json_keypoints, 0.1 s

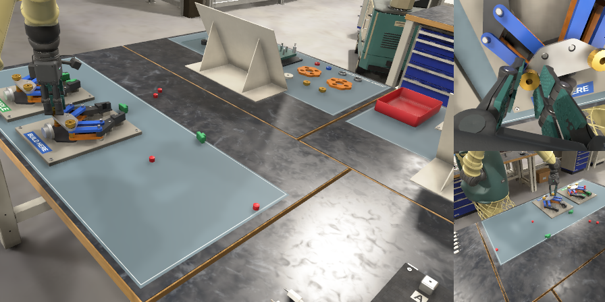R 692 57 82, 0 0 -100, -89 -45 0, 24. Base. Camera -188 -677 648, 82 19 -54, 28 -95 9
{"arm": {"points": [692.3, 56.7, 202.2, 711.7, 66.5, 82.1, 671.9, 46.6, 82.3]}, "base": [0.0, 0.0, 0.000]}

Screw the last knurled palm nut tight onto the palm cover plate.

{"arm": {"points": [691.4, 58.5, 204.1, 701.8, 57.3, 84.1, 681.8, 57.6, 84.1]}}
